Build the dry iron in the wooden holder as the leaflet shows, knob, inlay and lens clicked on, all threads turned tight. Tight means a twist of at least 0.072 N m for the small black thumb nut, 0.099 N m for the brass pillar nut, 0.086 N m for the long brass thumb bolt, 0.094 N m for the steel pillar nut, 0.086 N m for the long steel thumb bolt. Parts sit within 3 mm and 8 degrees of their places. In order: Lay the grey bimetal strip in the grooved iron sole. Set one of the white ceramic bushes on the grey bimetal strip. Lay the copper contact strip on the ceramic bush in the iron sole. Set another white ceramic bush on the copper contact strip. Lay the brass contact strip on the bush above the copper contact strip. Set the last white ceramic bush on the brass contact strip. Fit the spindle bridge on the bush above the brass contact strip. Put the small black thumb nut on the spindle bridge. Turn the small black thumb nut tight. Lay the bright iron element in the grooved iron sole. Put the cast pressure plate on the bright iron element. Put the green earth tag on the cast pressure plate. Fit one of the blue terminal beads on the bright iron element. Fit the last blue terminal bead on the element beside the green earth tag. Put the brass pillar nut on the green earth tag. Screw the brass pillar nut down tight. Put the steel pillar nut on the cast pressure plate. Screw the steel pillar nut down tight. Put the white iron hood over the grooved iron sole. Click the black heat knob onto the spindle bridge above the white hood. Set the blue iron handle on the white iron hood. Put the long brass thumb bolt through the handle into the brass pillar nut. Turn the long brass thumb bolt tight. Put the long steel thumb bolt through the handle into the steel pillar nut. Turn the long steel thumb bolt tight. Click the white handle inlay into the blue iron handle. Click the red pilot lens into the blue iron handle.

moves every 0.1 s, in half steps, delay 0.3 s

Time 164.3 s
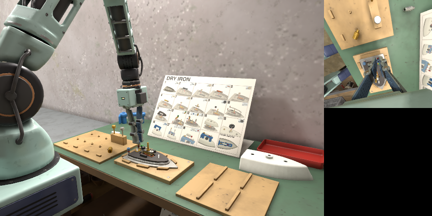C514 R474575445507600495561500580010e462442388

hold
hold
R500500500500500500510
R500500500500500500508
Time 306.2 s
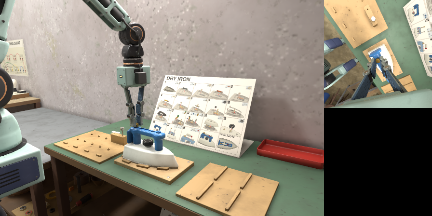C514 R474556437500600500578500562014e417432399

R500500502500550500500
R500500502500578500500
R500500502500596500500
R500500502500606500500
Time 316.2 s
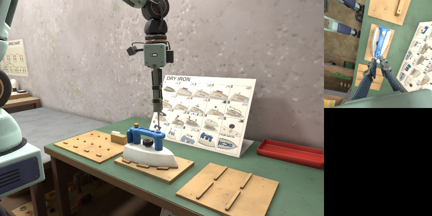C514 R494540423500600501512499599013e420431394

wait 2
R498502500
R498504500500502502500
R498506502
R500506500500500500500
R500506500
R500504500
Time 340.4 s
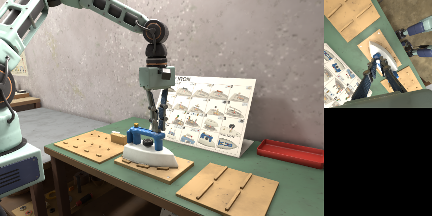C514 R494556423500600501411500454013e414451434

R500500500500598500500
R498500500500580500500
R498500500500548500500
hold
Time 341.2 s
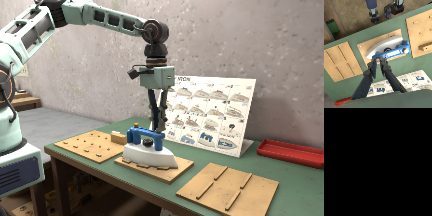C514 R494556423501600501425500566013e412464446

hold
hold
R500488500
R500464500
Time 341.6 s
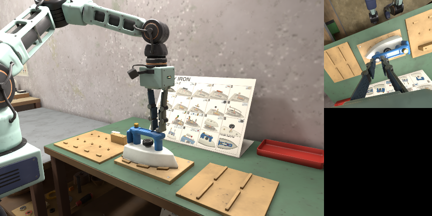C514 R494556423500600501425500567021e412464446

R493448507500494500500
R486448520500486500500e473482493
R473468543500472500500e460488497
R460500568500458500500
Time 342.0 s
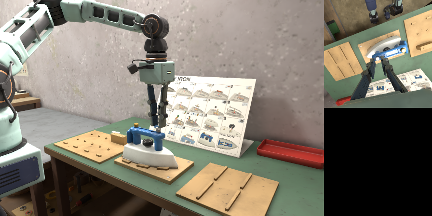C514 R494551423500600501425499566021e411463445

R448520583500448500506
R444528586500444500500
R441530590500442502500e447502502
R441528592500444502500
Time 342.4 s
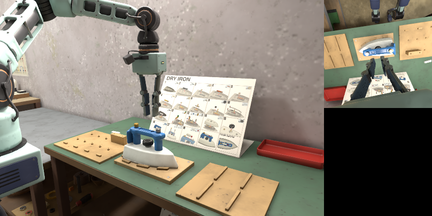C514 R487546435500600501411500545021e402459444

R443528594500444500500
R443528592502442500500
R441528590502442500500e468508502
R443528592502442500500
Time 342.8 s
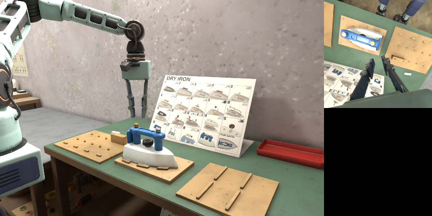C514 R474553455500600500400500503027e391460444

R441528592500442500500
R443528590500444500500
R443528592502444500500e485520510
R443528590502444502500e488524513
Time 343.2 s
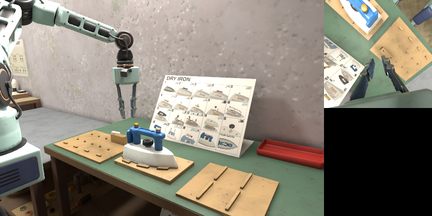C514 R461559475500600500408500460027e384461444

R446538584502446502500e492528517
R453552573502454500500
R466562554502466500500
R482562530502482500500
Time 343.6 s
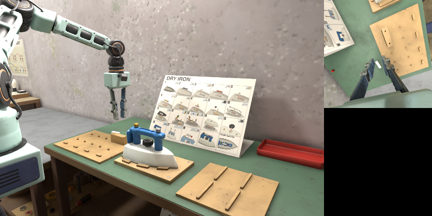C514 R448565495499600499434499425027e380466447

R495548511
hold
R500504498502500500500
hold
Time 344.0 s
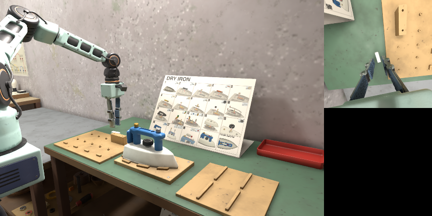C514 R442578505500600499452499412027e380474452

R502500500
hold
hold
hold
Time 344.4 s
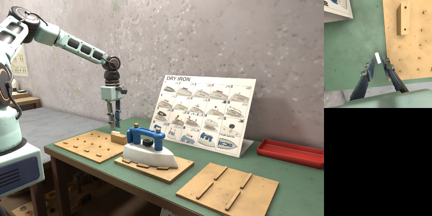C514 R442580505499600500452500412027e381475452

hold
R498520500
R498536498
R498530498
R500514500
hold
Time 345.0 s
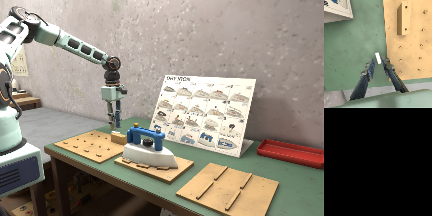C514 R442581505499600500452500412027e381476453

hold
R500500500500500500473
hold
hold
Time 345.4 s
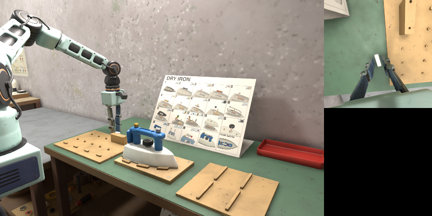C514 R442586504499600500452500412027e381477454

hold
hold
hold
hold
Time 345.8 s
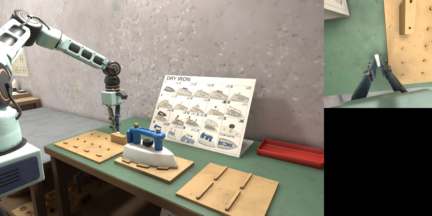C514 R442586504499600500452500412013e381477454

hold
R500472500e493492493
R502444496e492476485
R510432479e496462479
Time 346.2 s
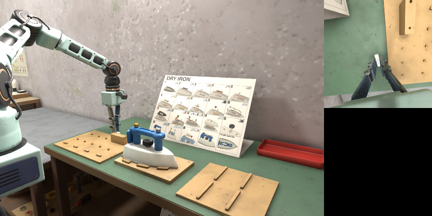C514 R442586504499600500452500412013e381477454

R523436458500502500500
R538446432500504500500
R548454411498506502500
R556460402498506502500e517456472
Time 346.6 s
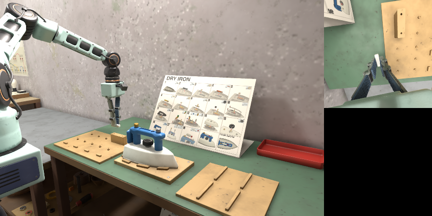C514 R443574501500600501452501412013e380472451

R556462400498506500500
R556460400498506500500
R556458400498508500500
R556460400498506500500e526468471
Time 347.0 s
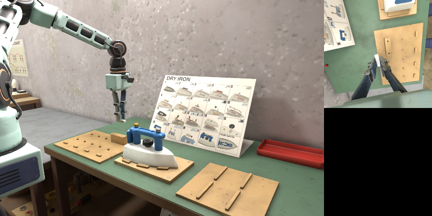C514 R454564482499600501448501415013e383461444

R556460400498506500500e527472473
R556460402498506500500e531472473
R556462402498506500500
R553470405498506500500
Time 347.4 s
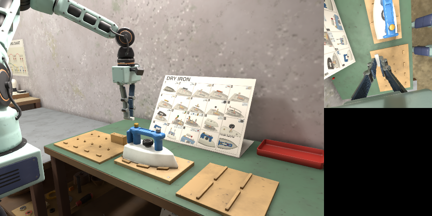C514 R465556463500600501444501417013e389452436

R550484413498506500500
R535516438498504500500
R520544462
R508540485498502498500
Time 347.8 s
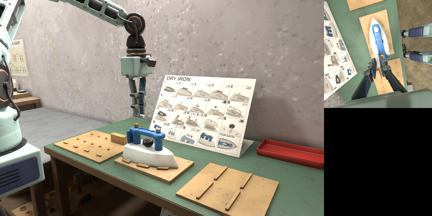C514 R478548439499600502440501420013e397445430

R502522496
hold
R500502500
hold
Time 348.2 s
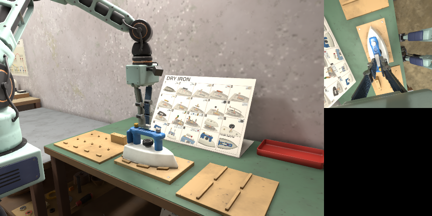C514 R482555432500600501439500421013e404446430

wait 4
R500502500
R500504500
R500506500
R500506500
R500504500
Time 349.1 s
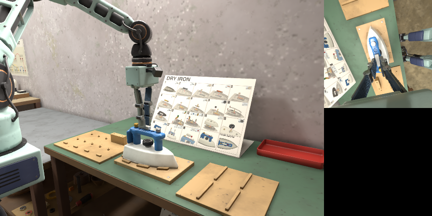C514 R482555431500600501439500421013e404446431

Re499506506
hold
hold
R500500500
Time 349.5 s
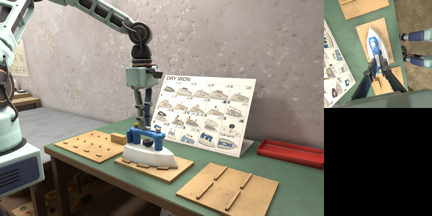C514 R482556431500600501439501421013e404447431

R500496500
hold
hold
hold
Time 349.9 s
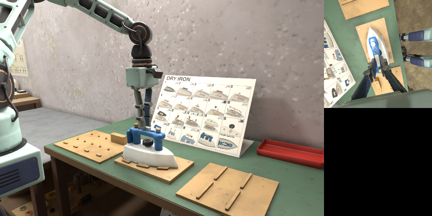C514 R482556431500600501438500421013e404447431

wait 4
R498502500
R498504500
R500506500
hold
hold
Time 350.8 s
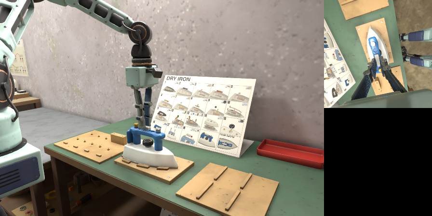C514 R482556431500600501438500421013e403447431

hold
R500502500
R500504500
R500508500
R498512500
R498516500
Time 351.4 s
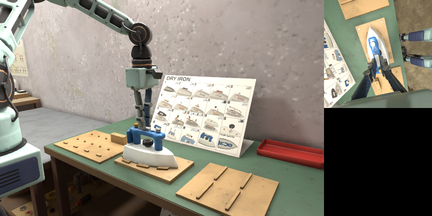C514 R482557431500600501438500421013e404447431

R500520500
R500522500
R500522500
hold
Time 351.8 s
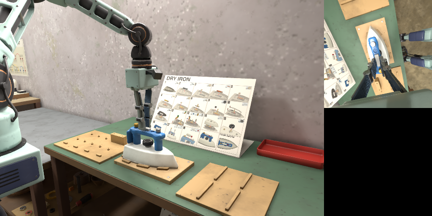C514 R482557431500600501438501421013e404447432

hold
R500520500
R500516500
R500508500
R500502500
R500498500
R500496500
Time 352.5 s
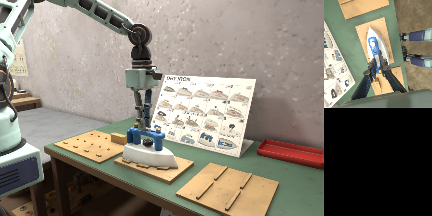C514 R482557431500600501438501421013e404447431

R500494500
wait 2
R500494500500500500510
R500494500500500500508
hold
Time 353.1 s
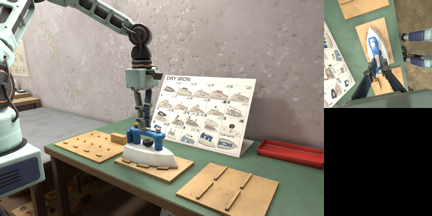C514 R482557431500600501438501421013e404447431

hold
R500494500
R500482500
R500462500
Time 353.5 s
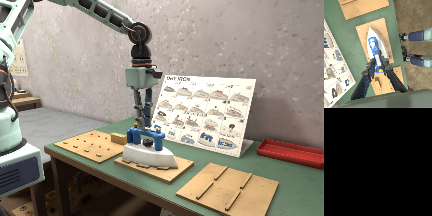C514 R482556431500600501438501421021e404447431

R500438500e482484484
R498420504500498502500e478482479
R499414512500494500500e479480473
R498416534502484498500e479482471
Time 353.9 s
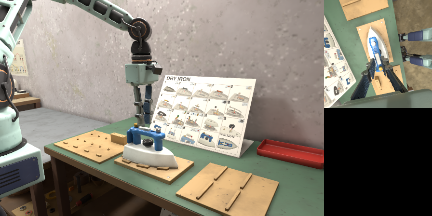C514 R482552431500600501438501421021e402445429

R494420566504470496500e481484474
R491436592505456493505e486490484
R491460610507448491500
R490482618507444491500
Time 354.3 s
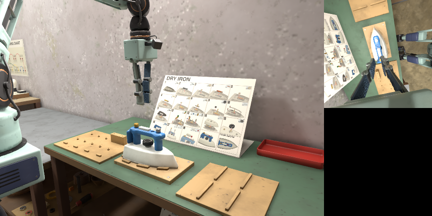C514 R482533435501600502443502418021e397441423

R492494618507444489500
R494500622506446487500
R498500623506448487500e506524535
R506502625506450487500e515532544
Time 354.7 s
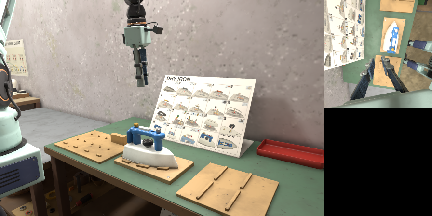C514 R480524457506600507478509403026e395440422

R514502620506456487500e525536545
R519500619506460487500e533540546
R521500617504462486500e537546547
R523506617504462486500e543554547
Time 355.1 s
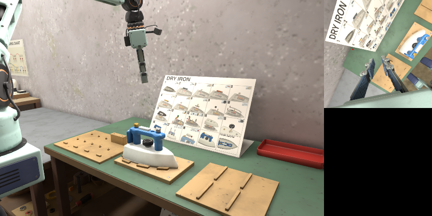C514 R480523484511598514518512402026e397445429

R523518617504464486500e547560548
R523536617504464486500e551570548
R521556617502462486500
R520570609502464486500
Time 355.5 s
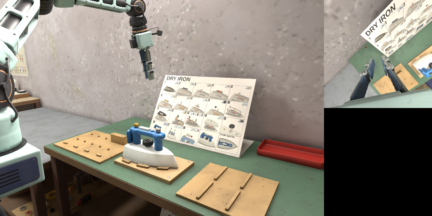C514 R484523510516597519547510412026e406456440

R520576593504472486500
R515576566503480490500
R508578537503488494500
R506578517
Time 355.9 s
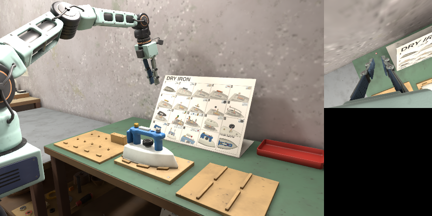C514 R488534535519595523570503429026e419475451

R502578504
R502578500502500500500
R500576500
R500574500e489526511
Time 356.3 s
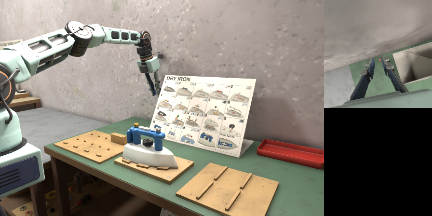C514 R490551545521594526577500436026e424488455

R500574500e491532511
R502562500
R500546500
R500528500
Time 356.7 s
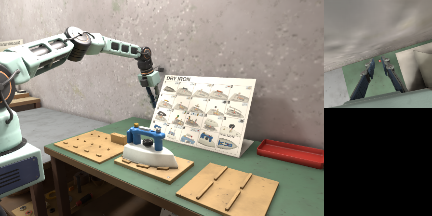C514 R490568544521594527577501436026e422492457

hold
hold
hold
hold
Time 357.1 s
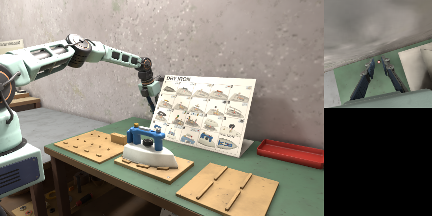C514 R490579545521594527577501436026e421497458

hold
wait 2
R498520500500498500500
R498538502
R500534502
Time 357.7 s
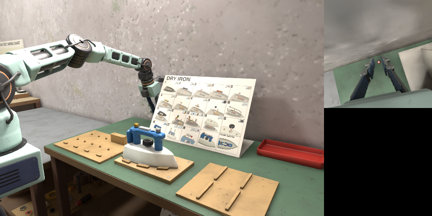C514 R490579545521594527577501436026e421497458

R502514500
R500502500
hold
R500502500500500500474
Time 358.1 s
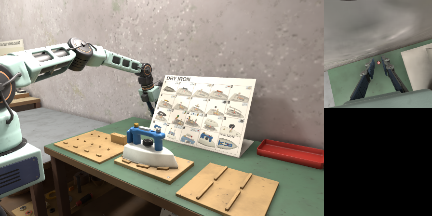C514 R490585545521594527577501437026e422500459

hold
hold
hold
hold
hold
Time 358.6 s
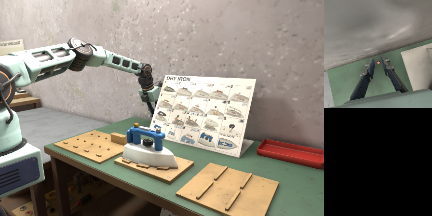C514 R490585545521594527577501437026e422500459

hold
hold
hold
hold
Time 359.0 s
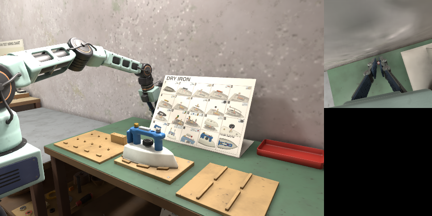C514 R490585545521594527577501437011e422500459

R500486500
R500470500
R498446500
R500428500
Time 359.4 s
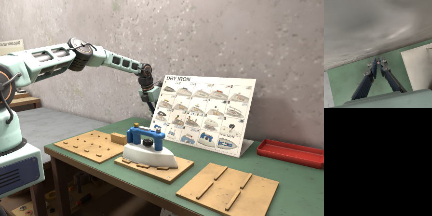C514 R490585545521594527577501437010e422500459

R500414500
R500412498
R500410498
R501410494500498500500
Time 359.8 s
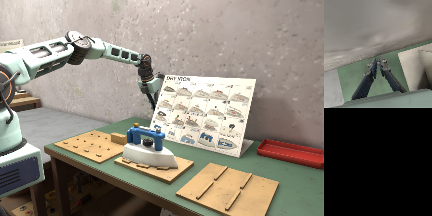C514 R490572545521594527577501437011e421494458

R495412473498492502500e488450484
R490414448496484502500
R483428420494476501500
R478452397492472501500
